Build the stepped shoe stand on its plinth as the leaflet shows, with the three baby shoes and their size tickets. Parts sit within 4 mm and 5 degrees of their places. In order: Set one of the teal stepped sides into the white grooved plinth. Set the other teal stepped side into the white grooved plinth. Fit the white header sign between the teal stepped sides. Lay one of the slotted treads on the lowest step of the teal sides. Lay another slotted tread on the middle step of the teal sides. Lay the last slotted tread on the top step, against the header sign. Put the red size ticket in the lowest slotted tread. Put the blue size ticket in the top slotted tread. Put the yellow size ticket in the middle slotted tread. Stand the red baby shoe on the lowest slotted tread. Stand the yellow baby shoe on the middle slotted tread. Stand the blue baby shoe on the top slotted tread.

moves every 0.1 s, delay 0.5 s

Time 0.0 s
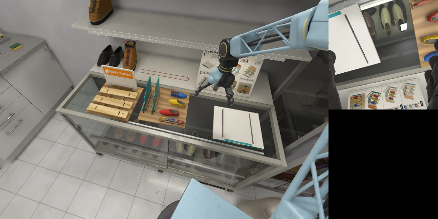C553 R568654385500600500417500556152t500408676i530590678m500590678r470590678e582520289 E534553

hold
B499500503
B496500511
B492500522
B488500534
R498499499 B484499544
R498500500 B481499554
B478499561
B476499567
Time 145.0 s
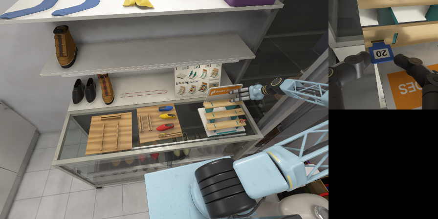C553 R644712434468584544405474481037t500468675i530595676m500528678r470594676e657590306 E488553

hold
hold
R499501500501500500500
R499503500
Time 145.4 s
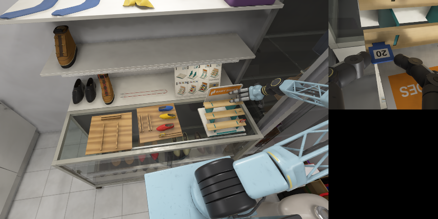C553 R645713434468584544405474481037t500468675i530595676m500528678r470594676e658590307 E488553

R500504499502500500500
R500503499
R500502499
Rt500505499m500492498
Rt500502500m500497500
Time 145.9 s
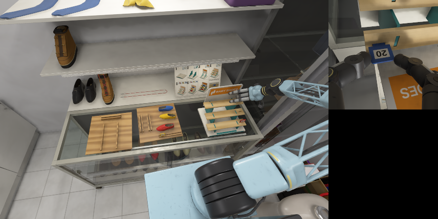C553 R644714434468584544405474481037t500468675i530595676m500528678r470594676e658591307 E488553

Rt500499500m500501500
hold
Rt500499500m500501500
Rt500498500m500501500
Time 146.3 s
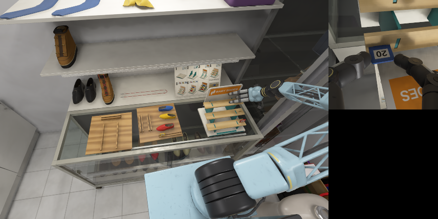C553 R644715434468583546405474481037t500468675i530595676m500528678r470594676e659593306 E488553

Rt500496500m500503500
hold
Ri500507497m500503500r500507497
Rt500499500i500517491m500502500r500516491
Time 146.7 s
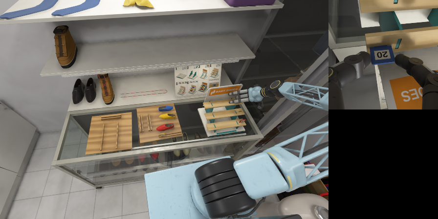C553 R644715434468583546405474481039t500467675i530595676m500530678r470594676e659593306 E488553

Ri500519489m500502500r500517491
Ri500516489r500516490
Ri500513490r500514490
Ri500511491r500512491
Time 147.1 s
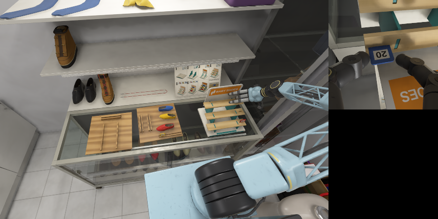C553 R644715434468583546405474481044t500464676i530595676m500532678r470594676e659593306 E488553

Rr500509493
R500498500t500501500m500499500r500505496
R500491497t500502500i500501500m500495499r500501499
R499482492t500501500i500501499m500499500r500501499
